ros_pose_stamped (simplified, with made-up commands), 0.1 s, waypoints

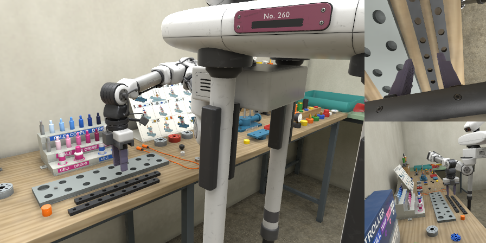R 478 163 931, 0 0 -100, -99 12 0, 39. Base. Camera -190 576 1292, 67 -69 -28, -72 -69 0
pose: {position: {x: 0.4781, y: 0.1634, z: 0.9310}, orientation: {x: 0.662, y: -0.749, z: -0.001, w: 0.002}}
gripper: {position: 0.0389}
base: {forward: 0.0000, left: 0.0000, turn_left: 0.000}

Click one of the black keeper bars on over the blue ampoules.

pose: {position: {x: 0.4790, y: 0.1644, z: 0.9010}, orientation: {x: 0.663, y: -0.749, z: -0.001, w: 0.002}}
gripper: {position: 0.0349}
base: {forward: -0.0006, left: 0.0003, turn_left: 0.000}
